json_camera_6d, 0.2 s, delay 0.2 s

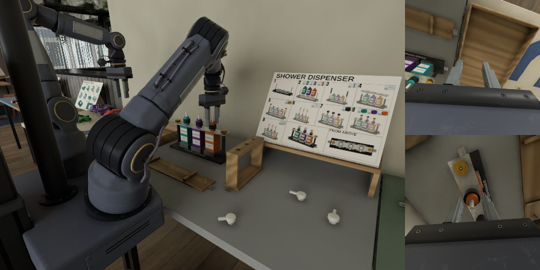R 43 -60 958, 2 94 34, -81 21 -54, 37. L -360 -180 986, 2 94 35, -88 -15 45, 38. Base. Camera 444, -2 -94 -35
{"right": {"position": [0.043, -0.060, 0.958], "rotation": [0.584, 0.270, -0.766, -0.812, 0.214, -0.544], "gripper": 0.037}, "left": {"position": [-0.360, -0.180, 0.986], "rotation": [-0.477, 0.315, -0.821, -0.879, -0.145, 0.455], "gripper": 0.038}, "base": [0.000, 0.000, 0.000]}

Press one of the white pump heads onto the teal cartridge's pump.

{"right": {"position": [0.043, -0.075, 0.953], "rotation": [0.584, 0.271, -0.765, -0.812, 0.214, -0.544], "gripper": 0.037}, "left": {"position": [-0.360, -0.181, 0.986], "rotation": [-0.477, 0.315, -0.821, -0.879, -0.145, 0.455], "gripper": 0.038}, "base": [0.000, 0.000, 0.000]}
